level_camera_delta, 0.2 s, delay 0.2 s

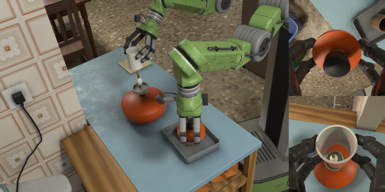R -127 622 1034, -56 64 -52, -68 0 73, 48, tips 19 -32 146, 18 32 146, -18 32 146, -18 -32 146. L 44 654 629, -1 100 1, 16 0 99, 65, tips 19 41 146, 18 -41 147, -18 -40 146, -18 40 146. Base. Camera 900, -9 62 78, 99 14 0

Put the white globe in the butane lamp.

R502502486499498500485t500508498i500487497m500486497r500514497 L500499501500500500485t500489498i502516498m502516498r502484498 B500500500
